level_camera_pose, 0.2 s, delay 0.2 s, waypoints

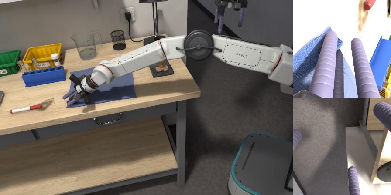R 328 495 1091, 0 100 0, -56 0 -83, 116. L -417 683 844, -82 57 2, -57 -82 2, 26. Camera 1605, -5 64 77, 100 9 0
R582624523500600500444500417116 L396671461418557502443418502026

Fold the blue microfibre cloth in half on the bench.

L397672461419558502442419501000
